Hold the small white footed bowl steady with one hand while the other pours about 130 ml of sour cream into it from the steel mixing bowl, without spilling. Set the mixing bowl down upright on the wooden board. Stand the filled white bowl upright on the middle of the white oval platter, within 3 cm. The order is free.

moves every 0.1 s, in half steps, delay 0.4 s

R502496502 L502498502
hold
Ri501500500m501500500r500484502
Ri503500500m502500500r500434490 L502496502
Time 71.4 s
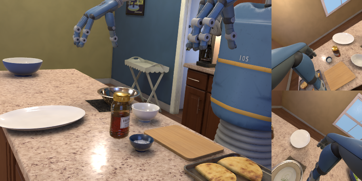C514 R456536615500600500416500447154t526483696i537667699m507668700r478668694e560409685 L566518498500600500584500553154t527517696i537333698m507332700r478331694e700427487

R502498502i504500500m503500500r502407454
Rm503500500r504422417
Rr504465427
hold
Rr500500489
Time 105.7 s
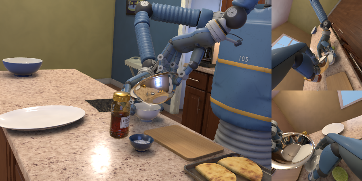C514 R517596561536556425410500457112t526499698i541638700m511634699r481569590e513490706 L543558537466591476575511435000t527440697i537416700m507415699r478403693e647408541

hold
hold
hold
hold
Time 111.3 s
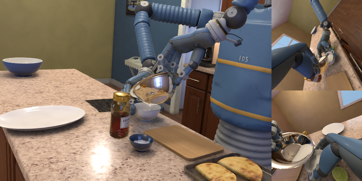C514 R517596561536556425410500457112t526499698i541638700m511634699r481569590e513490706 L543558537466591476575511435000t527440697i536416700m507416699r478404693e647408541

hold
hold
hold
hold
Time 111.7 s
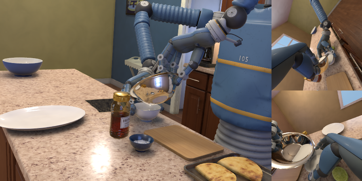C514 R517596561536556425410500457112t526499698i542638700m511634699r481569590e513490706 L543558537466591476575511435000t527440697i536416700m507416699r478404693e647408541

hold
hold
hold
hold
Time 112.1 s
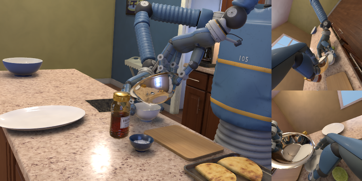C514 R517596561536556425410500457112t526499698i542638700m510634699r481569590e513490706 L543558537466591476575511435000t527440697i536416700m507416699r478404693e647408541

hold
hold
hold
hold
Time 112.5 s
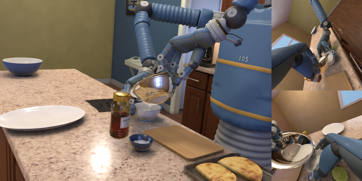C514 R517596561536556425410500457112t526499698i542638700m510634699r481569590e513490706 L543558537466591476575511435000t527440697i536416700m507416699r478404693e647408541

hold
hold
hold
hold
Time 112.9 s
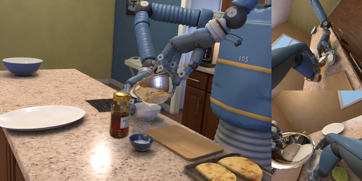C514 R517596561536556425410500457112t526499698i542638700m510634699r481569590e513490706 L543558537466591476575511435000t527440697i536416700m507416699r478404693e647409541

hold
hold
hold
hold
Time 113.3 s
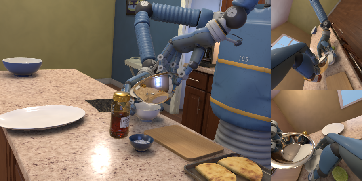C514 R517596561536556425410500457112t526499698i542638700m510634699r481569590e513490706 L543558537466591476575511435000t527440697i536416700m507416699r478404693e647409541

hold
hold
hold
hold
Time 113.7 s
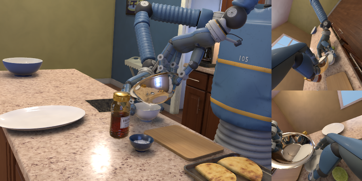C514 R517596561536556425410500457112t526499698i542638700m510634699r481569590e513490706 L543558537466591476575511435000t527440697i536416700m507416699r478404693e647409541

hold
Ri499496500m501494499
hold
hold
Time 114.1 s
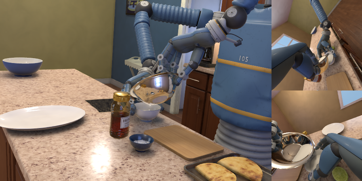C514 R517596561536556425410500457112t526499698i542638700m510634699r481569590e513490706 L543558537466591476575511435000t527440697i536416700m507416699r478404693e647409541

hold
hold
hold
hold
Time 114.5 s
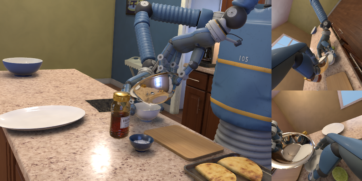C514 R517596561536556425410500457112t526499698i542638700m511634699r481569590e513490706 L543558537466591476575511435000t527440697i536416700m507416699r478404693e647409541

hold
hold
hold
hold
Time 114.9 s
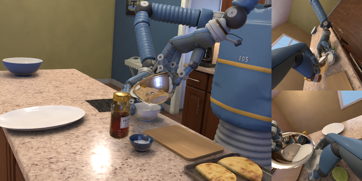C514 R517596561536556425410500457112t526499698i542638700m511634699r481569590e513490706 L543558537466591476575511435000t527440697i536416700m507416699r478404693e647408541

hold
hold
hold
hold
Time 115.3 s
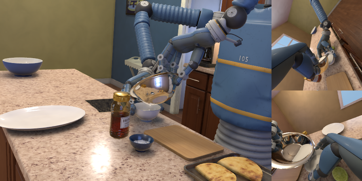C514 R517596561536556425410500457112t526499698i542638700m511634699r481569590e513490706 L543558537466591476575511435000t527440697i536416700m507416699r478404693e647408541

hold
hold
hold
hold
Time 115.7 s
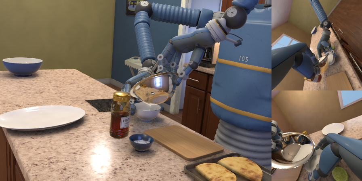C514 R517596561536556425410500457112t526499698i542638700m511634699r481569590e513490706 L543558537466591476575511435000t527440697i536416700m507416699r478404693e647408541

hold
hold
hold
hold
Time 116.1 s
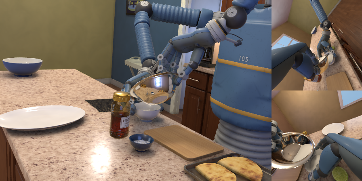C514 R517596561536556425410500457112t526499698i542638700m511634699r481569590e513490706 L543558537466591476575511435000t527440697i536416700m507416699r478404693e647408541

hold
hold
hold
hold
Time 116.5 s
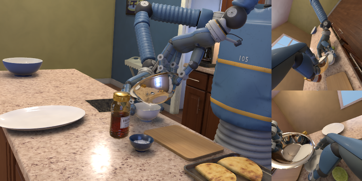C514 R517596561536556425410500457112t526499698i542638700m511634699r481569590e513490706 L543558537466591476575511435000t527440697i536416700m507416699r478404693e647408541

hold
hold
hold
hold
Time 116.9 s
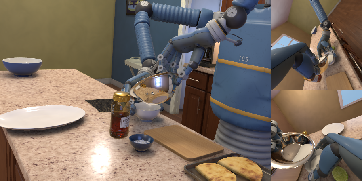C514 R517596561536556425410500457112t526499698i542638700m511634699r481569590e513490706 L543558537466591476575511435000t527440697i536416700m507416699r478404693e647408541

hold
hold
hold
hold
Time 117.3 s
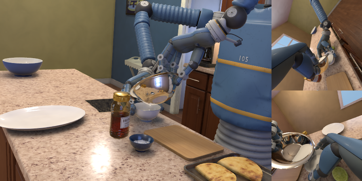C514 R517596561536556425410500457112t526499698i542638700m511634699r481569590e513490706 L543558537466591476575511435000t527440697i536416700m507416699r478404693e647408541

hold
hold
hold
hold
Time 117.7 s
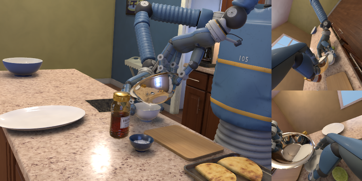C514 R517596561536556425410500457112t526499698i542638700m511634699r481569590e513490706 L543558537466591476575511435000t527440697i536416700m507416699r478404693e647408541

Li499520491r500503499
hold
hold
hold
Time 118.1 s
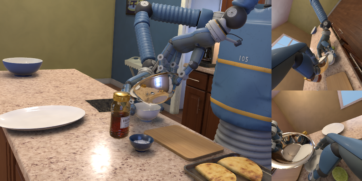C514 R517596561536556425410500457112t526499698i542638700m511634699r481569590e513490706 L543558537466591476575511435000t527440697i536416700m507416699r478404693e647408541

hold
hold
L507496503498502500500
Rt501510502i498496500 L509496506498504500500
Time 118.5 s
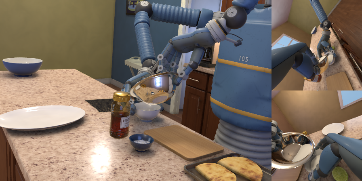C514 R517596561536556425410500457112t526499698i542638700m511634699r481569590e513490706 L543558537466591476575511435000t526440697i535416700m507416699r478404693e647408541

L512496508498506500500
L512498508498506500500
L510498508496506499500
L508498509
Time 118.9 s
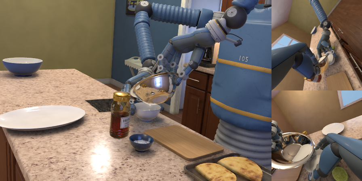C514 R517596561536556425410500457112t526499698i542638700m511634699r481569590e513490706 L543558537467591476575510435000t526440697i535416700m507416699r478404693e647408541

L506494509496504499500
L503492508496502499500
L503492508495500497500
L501492506495500497500
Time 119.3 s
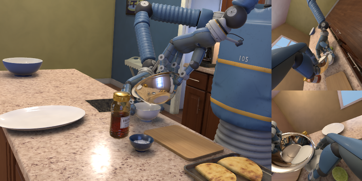C514 R517596561536556425410500457112t527498699i541638700m511634699r481569590e513490706 L544558538467591476573508432000t526440697i535416700m507416699r478404693e647408541

L503492504496500499500
hold
hold
hold
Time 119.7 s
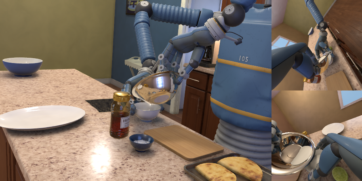C514 R517596561536556425410500457112t527498699i541638700m511634699r481569590e513490706 L544557540468591473572505431000t526440697i535417700m507416699r478404693e648407544

hold
hold
hold
Rt499511501i500496500
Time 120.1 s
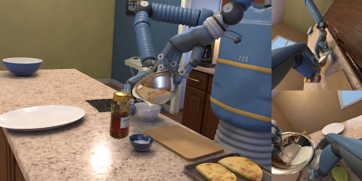C514 R517596561536556425410500457112t527498699i541638700m511634699r481569590e513490706 L544557540469591472572503431000t526440697i535417700m507416699r478404693e648407546

hold
hold
hold
hold
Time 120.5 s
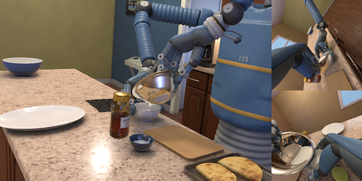C514 R517596561536556425410500457112t527498699i541638700m511634699r481569590e513490706 L544557540469591472572503431000t526440697i535417700m507416699r478404693e648407545

hold
hold
hold
hold
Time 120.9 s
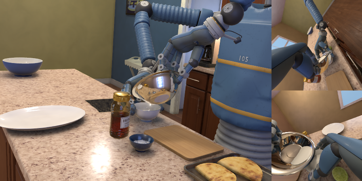C514 R517596561536556425410500457112t526498698i542638700m511634699r481569590e513490706 L544557540469591472572503431000t526440697i535417700m507416699r478404693e648407545

hold
hold
hold
hold
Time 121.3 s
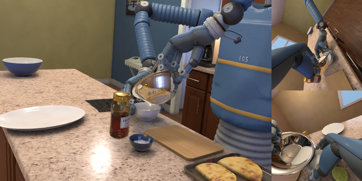C514 R517596561536556425410500457112t526498698i542638700m511634699r481569590e513490706 L544557540469591472572503431000t526440697i535417700m507416699r478404693e648407545

hold
hold
hold
hold
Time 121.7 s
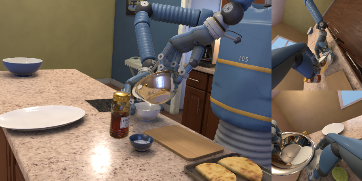C514 R517596561536556425410500457112t526498698i542638700m511634699r481569590e513490706 L544557540469591472572503431000t526440697i535417700m507416699r478404693e648407545

hold
hold
hold
hold
